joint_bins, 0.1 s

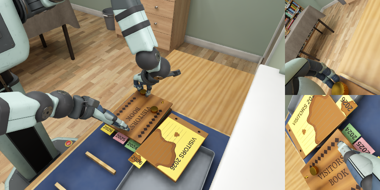R joints 93 7 57 106 7 30 82, 432 180 145, 21 98 -4, 32 -10 -94, 25, tips 46 87 62, 22 121 81, 4 129 86, -14 119 85. L joints 112 11 8 88 46 -51 123, 402 340 69, -1 0 -100, 92 -39 -1, 32, tips 13 -17 104, 20 -62 105, 5 -62 105, -9 -34 55. Torso joints 732. Base. Camera 717 -154 595, -40 61 -68, 84 55 1

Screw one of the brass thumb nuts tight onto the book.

128 128 128 128 128 128 128 90 128 128 128 128 128 128 128 128 127 128 128 128 128 128 128 128 128 129 128 102 128 128 128 128 128 128 128 128 128 128 128 128 128 128 128 128
